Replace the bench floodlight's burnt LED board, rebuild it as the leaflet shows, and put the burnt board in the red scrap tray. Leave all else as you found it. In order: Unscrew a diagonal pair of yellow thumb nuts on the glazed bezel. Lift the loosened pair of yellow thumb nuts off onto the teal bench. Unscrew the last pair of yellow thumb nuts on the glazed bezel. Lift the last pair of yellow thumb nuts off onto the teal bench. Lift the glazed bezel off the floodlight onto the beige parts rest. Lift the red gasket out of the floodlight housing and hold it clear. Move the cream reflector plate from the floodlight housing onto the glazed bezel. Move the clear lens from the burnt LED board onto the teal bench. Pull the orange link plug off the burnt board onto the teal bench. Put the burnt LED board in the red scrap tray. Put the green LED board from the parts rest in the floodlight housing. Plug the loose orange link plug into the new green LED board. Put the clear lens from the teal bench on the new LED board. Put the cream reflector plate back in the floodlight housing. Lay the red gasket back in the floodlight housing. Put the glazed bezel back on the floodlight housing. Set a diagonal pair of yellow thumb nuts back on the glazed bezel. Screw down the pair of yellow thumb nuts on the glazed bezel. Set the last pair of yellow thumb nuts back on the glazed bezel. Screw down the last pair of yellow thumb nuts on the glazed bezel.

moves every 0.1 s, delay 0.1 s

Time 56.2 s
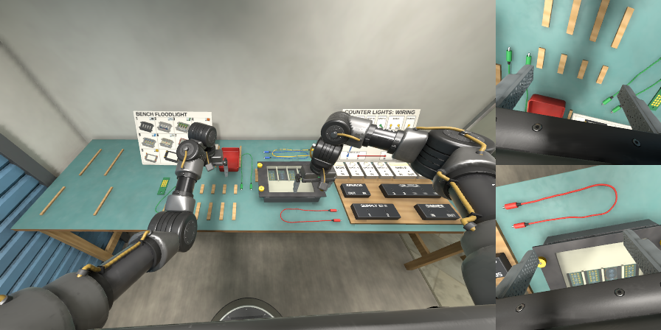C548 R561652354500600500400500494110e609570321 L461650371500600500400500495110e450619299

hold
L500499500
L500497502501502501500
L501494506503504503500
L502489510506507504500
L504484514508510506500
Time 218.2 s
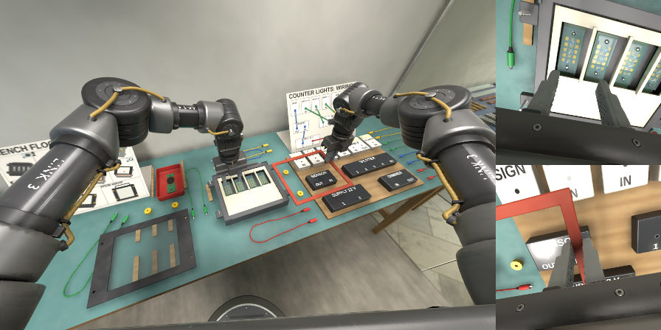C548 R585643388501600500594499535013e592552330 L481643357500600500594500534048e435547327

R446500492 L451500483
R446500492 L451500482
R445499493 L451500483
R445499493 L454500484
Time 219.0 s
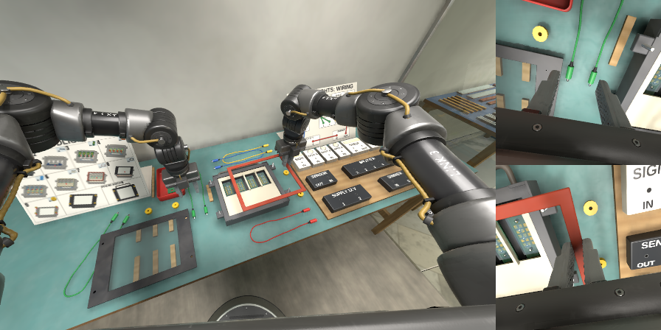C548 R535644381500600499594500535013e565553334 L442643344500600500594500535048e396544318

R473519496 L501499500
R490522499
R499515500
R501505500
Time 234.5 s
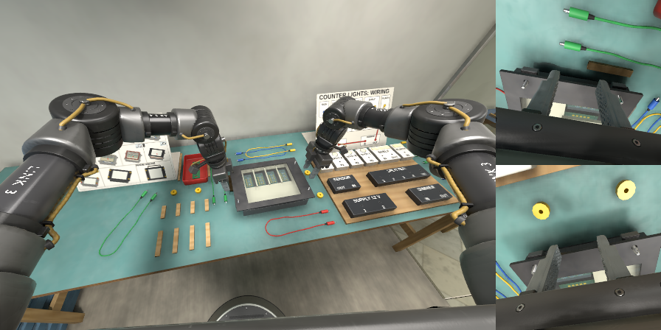C548 R564649376486599497521500402048e599557327 L477645358514599503487499599047e420554326

R504485510501500497500 L452493503503535504500
R506488516501500495500 L449498502502537504500e475482493
R509494520501500494500 L448500502502538504500e476482492
R510501521501500493500 L449500502502537504500
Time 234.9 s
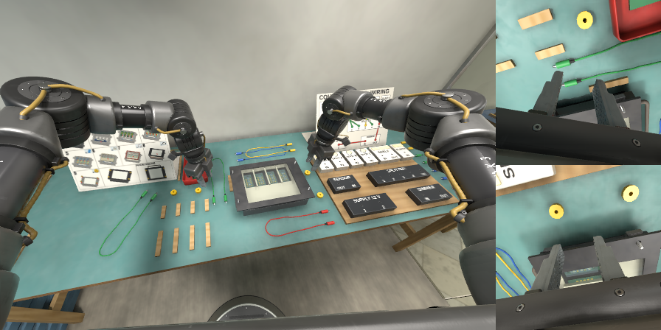C548 R567643381491600499521500402040e596553329 L456643359508600501539496592040e410546323

R509508520501501494500 L449500503502537504500
R508514516501501495500 L449500503502539504500e475495490
R505519509501500497500 L448502502501539504500e472504489
R501519504 L451505502500536503500e476506490
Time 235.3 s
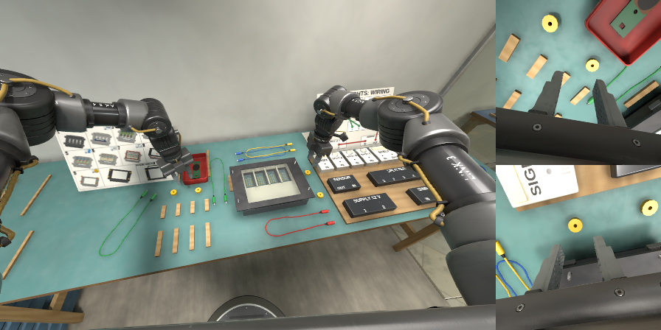C548 R570647389499600499520500402040e584556332 L434643360503600501583497556040e399541319

R500518501 L461517502500529503500e484514494
R501515501 L473528501500521502500e493524498
R501513500 L486531500500511501500e498523500
R500509500e497505501 L496524500500503501500
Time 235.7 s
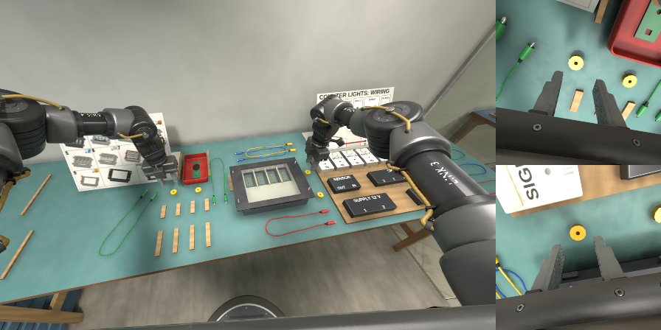C548 R571654389499600500520500402040e580562332 L418652360501600500598500520040e391549316

R500504500e497500500 L501513500
R500500500 L501503500
hold
hold
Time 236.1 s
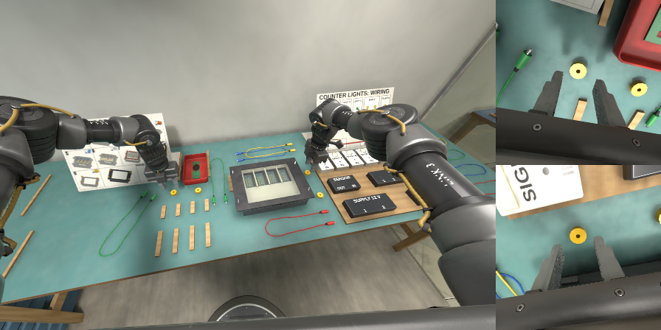C548 R570657389499600500520500402040e579563332 L418657360500600500598500520040e393551317

hold
hold
R500510500 L501510500
R500520500 L501520499
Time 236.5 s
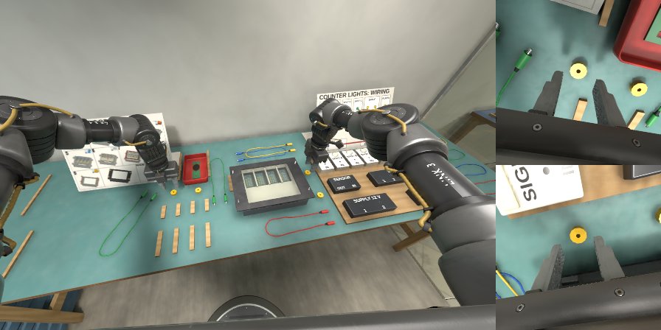C548 R570657389499600500520500402040e579563332 L418657361500600500598500520040e393551317

R500523500 L500523499
R500520501 L499520501
R500514501 L500514500
R500509500 L500509499
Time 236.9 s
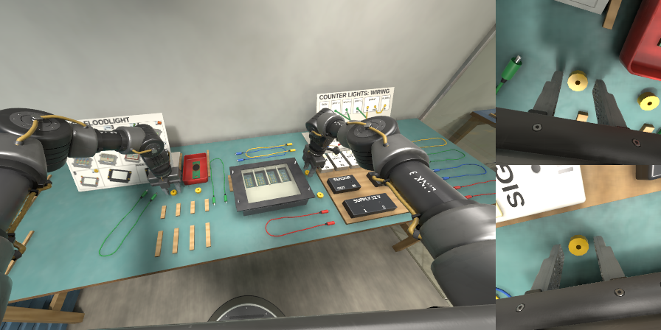C548 R570666389499600500520500402040e574570332 L418666360500600499598500520040e395558318

R500504499
hold
L500500500
hold
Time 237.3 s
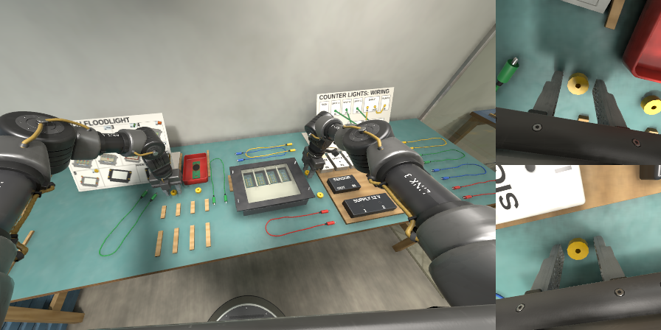C548 R570668389499600500520500402040e573573332 L418668360500600500598500520040e395560318

R500500500500500500479 L500500500500500500479
hold
hold
hold
hold
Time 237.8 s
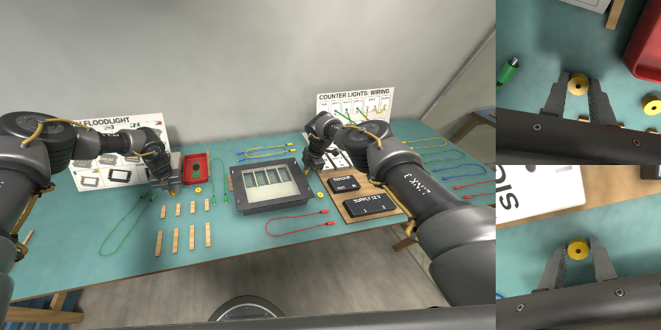C548 R570668389499600500520500402024e573573331 L418668360500600500598500520024e395560318

hold
L500500500500500500494
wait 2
R501485500 L500487499
R501470500 L500473499
R500456499500498500500 L500461499
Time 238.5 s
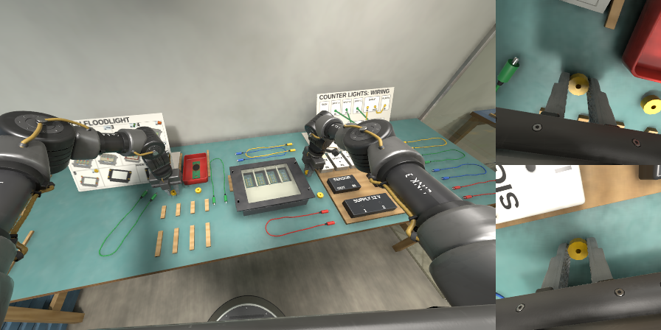C548 R571664390500600500520500402023e577567332 L418664360500600500598500520024e394556317

R499451498500493500500 L502456499500499500500
R496457499499477500500 L508454498500492500500
R492468501499459500500 L516458495499482500500
R490481502500452500500 L528472492499469500500
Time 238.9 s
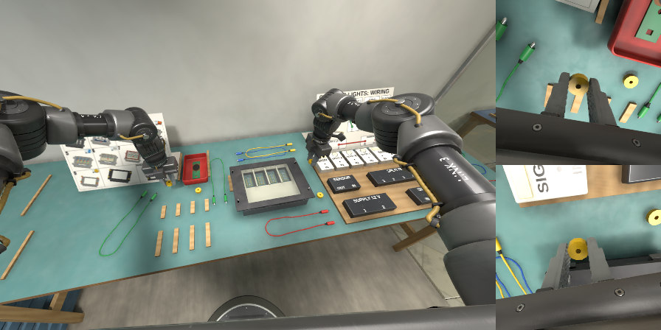C548 R569645390500600500544500410023e581553333 L421646360500600500596500529024e391544316

R491488502500451500500e495489502 L538486490499460500500
R492493502500450500500e493496501 L542494489500455500500
R492496502500450500500e492499502 L543498489500454500500
R491497502500449500500e491499501 L543500488500454500500e523505511
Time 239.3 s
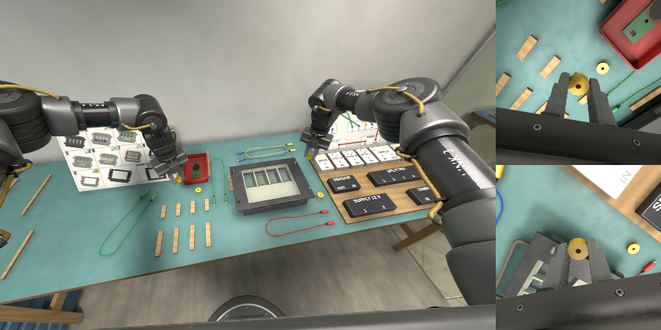C548 R565640390500600500593500464023e578550333 L437639355500600500563500578024e397546319

R490498501500449500500e490499500 L543500489500454500500e526500510
R490499501500449500500e491500500 L543500488500454499500e526502510
R491500502500450500500e491502501 L543500488500454499500e528499510
R492500502500450500500e492501501 L542501488499453500500e531500510
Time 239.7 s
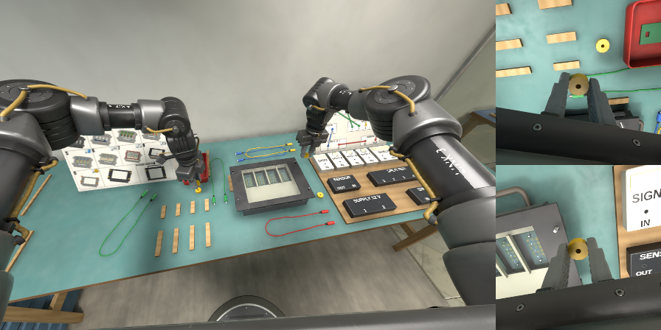C548 R561640391500600499592500539023e574550333 L455640351500600500499500600024e409546323

R491500502500450500500e492501502 L542500489499454500500e534497509
R491499502500449500500e492501502 L542500489500454500500e533499507
R491500501500449500500e493502501 L542499488500454500500e535498506
R491500501500451500500e493502501 L540500489500456500500e534502505
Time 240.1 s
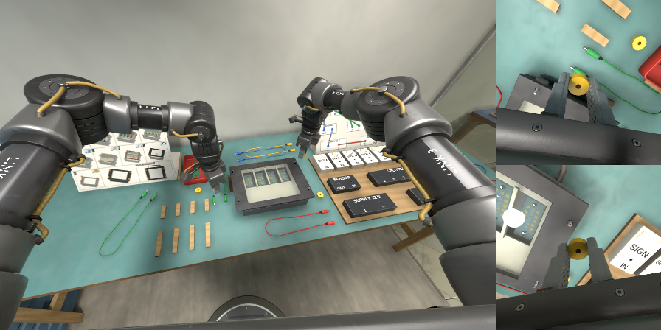C548 R558640392500600500549500587023e571550334 L471640346500600500442500581024e420546325

R491500501500453500500e493499500 L538499490500459499500e530506504
R493500501500462500500e494497500 L530500491500467499500
R495499501500472500500 L521500494500475500500
R497499500500485500500 L511500497500487500500
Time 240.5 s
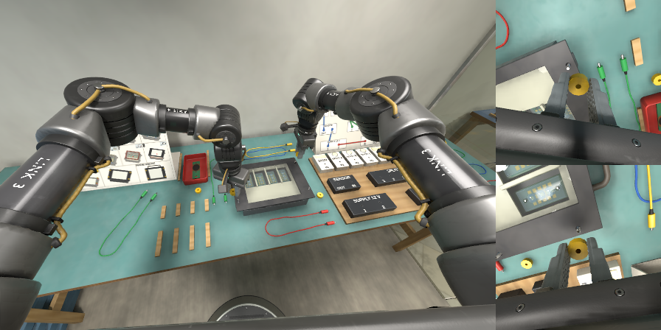C548 R554640392500600500479500598023e567549334 L488640342500600500405500531024e434548327

L504500499500496500500
R500500500
hold
R500502500 L499501499
